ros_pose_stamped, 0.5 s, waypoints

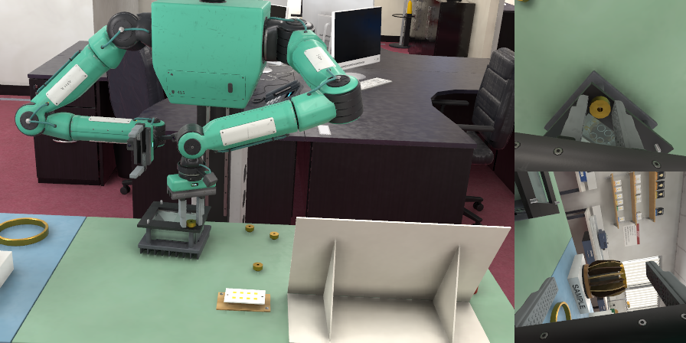R 319 -168 180, 100 0 0, 0 0 100, 110. L 545 48 103, -1 -1 -100, 51 -86 0, 31. Base. Camera 2004 375 805, -93 -11 -35, -13 99 4
right_pose: {position: {x: 0.3189, y: -0.1677, z: 0.1797}, orientation: {x: 0.499, y: 0.501, z: 0.499, w: 0.500}}
right_gripper: {position: 0.1100}
left_pose: {position: {x: 0.5448, y: 0.0480, z: 0.1029}, orientation: {x: 0.965, y: 0.264, z: -0.004, w: 0.002}}
left_gripper: {position: 0.0307}
base: {forward: 0.0000, left: 0.0000, turn_left: 0.000}

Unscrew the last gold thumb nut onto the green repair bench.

right_pose: {position: {x: 0.3188, y: -0.1675, z: 0.1798}, orientation: {x: 0.499, y: 0.501, z: 0.499, w: 0.500}}
left_pose: {position: {x: 0.5446, y: 0.0484, z: 0.1025}, orientation: {x: 0.964, y: -0.265, z: -0.001, w: 0.002}}
left_gripper: {position: 0.0000}
base: {forward: -0.0001, left: 0.0000, turn_left: 0.000}
